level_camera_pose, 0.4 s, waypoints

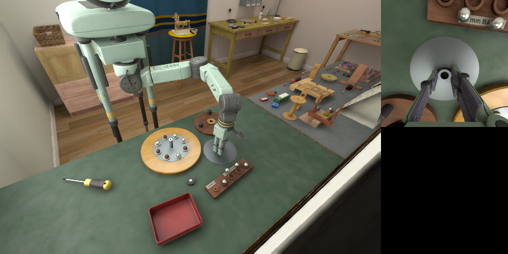R 151 598 526, 0 100 0, -71 0 -70, 28. Base. Camera 619, 1 67 74, 100 -2 0
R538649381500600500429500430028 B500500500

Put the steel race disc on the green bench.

R538649381500600500429500430043
